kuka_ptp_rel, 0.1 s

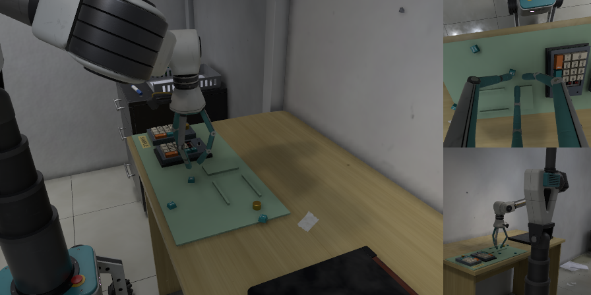R joints 71 51 -100 125 64 -77 24, 445 -173 58, 1 0 -100, 60 80 1, 26, tips 0 -20 199, 17 10 200, -17 10 200. Torso joints 400. Base. Camera 222 -960 528, 32 82 -47, 93 -37 -2

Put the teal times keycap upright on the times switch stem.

PTP_REL {A1 -0.06, A2 0.15, A3 -0.79, A4 -0.30, A5 -0.48, A6 0.81, A7 2.68}
